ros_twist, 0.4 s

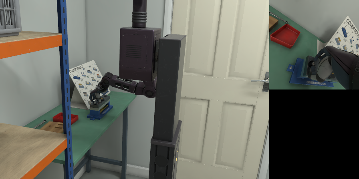R 392 -285 94, 0 0 -100, 93 -36 0, 10, tips 13 24 89, 14 57 92, 5 37 53, -8 36 47, -18 35 43. Base. Camera -247 1107 663, 25 -92 -30, -96 -28 4

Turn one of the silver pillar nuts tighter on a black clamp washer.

twist: {linear: {x: -0.001, y: -0.001, z: 0.000}, angular: {x: 0.00, y: 0.00, z: 0.42}}
gripper: {position: 0.010}
thumb: {thumb_x: 0.000, thumb_y: 0.002, thumb_z: 0.003}
index: {index_x: 0.000, index_y: -0.002, index_z: -0.004}
middle: {middle_x: 0.000, middle_y: 0.001, middle_z: 0.012}
ring: {ring_x: 0.000, ring_y: -0.002, ring_z: 0.012}
little: {little_x: 0.000, little_y: -0.002, little_z: 0.006}
cmd_vel: {linear: {x: 0.000, y: 0.000}, angular: {z: 0.000}}
